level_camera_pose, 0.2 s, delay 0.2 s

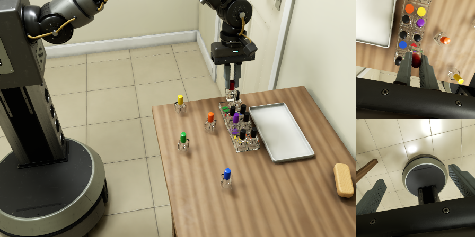R -561 605 533, 0 100 0, -98 0 -18, 110. L 142 655 810, 4 98 -20, -98 0 -18, 15. Camera 789, -1 70 71, 100 2 0
R360651383500600500402500482110 L535664452504598480402500482015

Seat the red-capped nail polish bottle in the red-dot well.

L535672453504597478402500482000
